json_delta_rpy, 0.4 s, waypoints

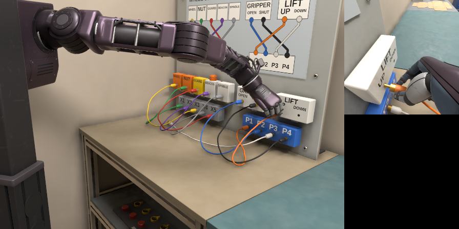R 349 -713 145, 55 -31 -77, -68 -70 -20, 3, tips 8 29 104, 14 50 106, 5 38 54, -8 35 48, -19 34 44. Base. Camera -652 -627 408, 93 25 -28, 26 -97 1

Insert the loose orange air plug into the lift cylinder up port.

{"arm": {"position": {"x": 1.5, "y": -2.6, "z": 3.6}, "grip": 0.00, "thumb": {"thumb_x": 3.5, "thumb_y": 12.1, "thumb_z": -4.1}, "index": {"index_x": 2.0, "index_y": -14.0, "index_z": -5.0}, "middle": {"middle_x": -0.1, "middle_y": 0.0, "middle_z": -0.3}, "ring": {"ring_x": -1.0, "ring_y": 1.0, "ring_z": -1.0}, "little": {"little_x": 0.2, "little_y": 0.0, "little_z": 0.0}}, "base": {"forward": 0.1, "left": -0.1, "turn_left": 0.0}}
